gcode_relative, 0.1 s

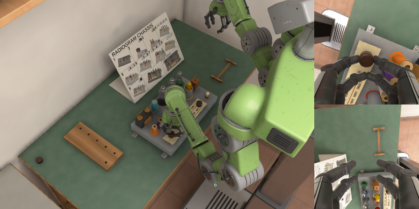R 496 -438 301, 0 0 -100, -100 4 0, 40, tips 18 -28 146, 18 28 147, -18 28 147, -18 -28 147. L 373 77 107, 0 0 -100, 93 36 0, 21, tips 18 17 145, 18 -20 145, -18 -4 140, -18 5 141. Base. Camera -29 716 1341, 36 -47 -81, -79 -62 1

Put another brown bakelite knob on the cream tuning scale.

T1 G91 G1 X0.0 Y0.0 Z0.0 A0.0 B0.0 C0.0 S40.8
T2 G91 G1 X-0.1 Y-0.1 Z-2.2 A0.0 B0.0 C0.0 S5.9
